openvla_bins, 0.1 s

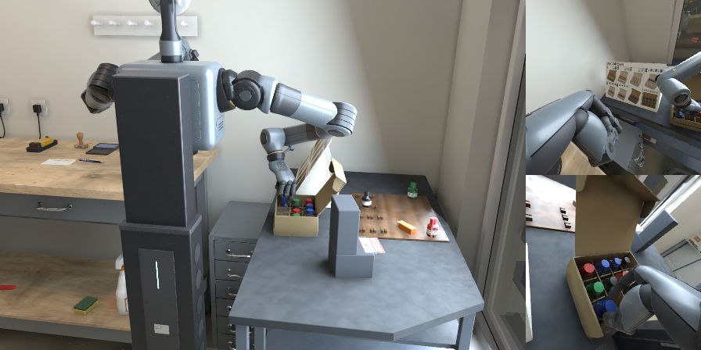R 78 82 1739, -9 91 41, 47 40 -79, 9, tips 16 28 123, 25 61 125, 6 45 64, -14 43 56. L -189 -283 1810, 14 99 4, -74 13 -66, 0, tips 24 -44 80, 23 -47 124, 6 -44 75, -13 -40 67. Base. Camera 723, 0 -94 -33

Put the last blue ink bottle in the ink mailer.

128 128 129 128 128 128 0 127 123 129 129 132 129 128 128 128 128 128 128 128 128 128 128 128 128 0 128 128 128 128 128 128 128 128 128 128 128 128 128 128 128
